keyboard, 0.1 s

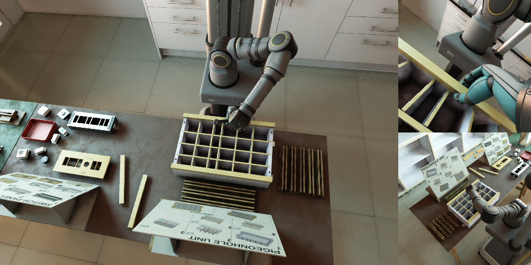R 51 987 582, -21 98 3, 17 1 98, 20, tips 13 22 104, 16 54 105, 3 55 104. Base. Camera 1079, -7 88 47, 100 8 0

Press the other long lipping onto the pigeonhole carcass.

> a2 r11 s2 q1 z14 thumb 0 -1 1 index 1 3 1 middle 0 3 1
